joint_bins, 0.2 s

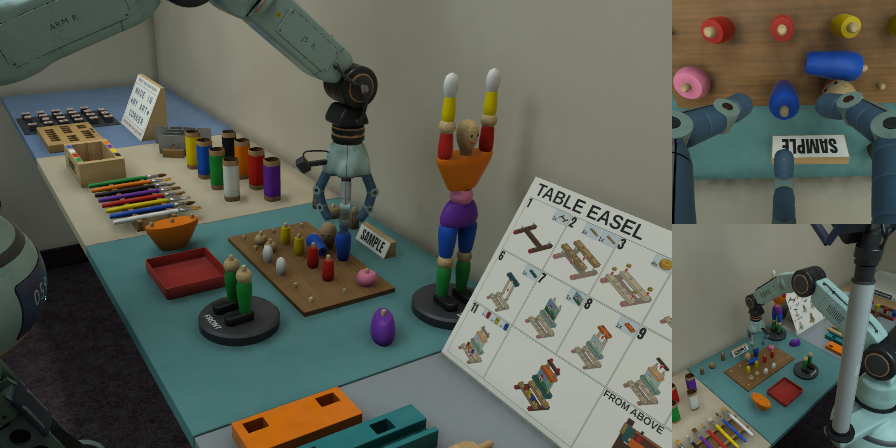R joints -17 54 69 -3 51 -59, 584 182 98, -2 -1 -100, 23 97 -1, 56, tips 0 -36 147, 31 18 147, -31 18 146. Torso joints 287. Base. Camera 318 -963 593, 20 90 -40, 98 -20 2

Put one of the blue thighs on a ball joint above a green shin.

128 129 127 128 128 128 100 128 128 128 128 128 128 128 128 128 128 128 128 128
